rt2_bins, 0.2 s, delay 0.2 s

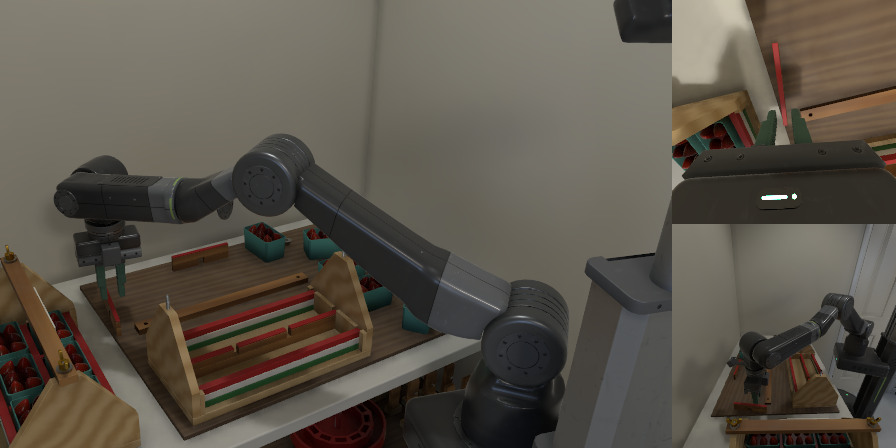R 540 575 89, 0 0 -100, 14 -99 0, 21. Base. Camera -676 552 834, 85 -29 -45, -29 -95 5

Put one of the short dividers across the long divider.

0 128 128 128 128 128 129 207 128 128 128
